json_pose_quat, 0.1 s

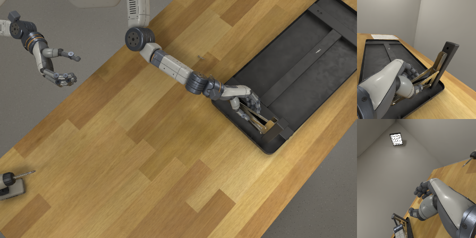R 467 0 308, 22 98 0, 98 -22 0, 40, tips 15 19 124, 21 74 125, 4 75 126, -12 75 122, -28 77 109. L 557 540 82, 62 45 -64, 47 -87 -16, 20, tips 16 -32 124, 20 -69 125, 4 -65 125, -12 -61 121, -28 -63 109. Camera 956 315 1205, -33 -2 -94, 4 100 -3
{"right": {"position": [0.467, 0.000, 0.308], "rotation": [0.442, -0.551, -0.443, -0.552], "gripper": 0.040, "thumb": [0.015, 0.019, 0.124], "index": [0.021, 0.074, 0.125], "middle": [0.004, 0.075, 0.126], "ring": [-0.012, 0.075, 0.122], "little": [-0.028, 0.077, 0.109]}, "left": {"position": [0.557, 0.540, 0.082], "rotation": [0.172, -0.885, -0.191, -0.388], "gripper": 0.020, "thumb": [0.016, -0.032, 0.124], "index": [0.020, -0.069, 0.125], "middle": [0.004, -0.065, 0.125], "ring": [-0.012, -0.061, 0.121], "little": [-0.028, -0.063, 0.109]}}

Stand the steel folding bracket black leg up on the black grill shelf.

{"right": {"position": [0.466, -0.001, 0.308], "rotation": [0.441, -0.551, -0.443, -0.552], "middle": [0.003, 0.074, 0.125]}, "left": {"position": [0.557, 0.545, 0.109], "rotation": [0.173, -0.884, -0.190, -0.391], "gripper": 0.005, "thumb": [0.020, -0.069, 0.104], "index": [0.020, -0.045, 0.116], "middle": [0.004, -0.051, 0.120], "ring": [-0.012, -0.056, 0.119]}}
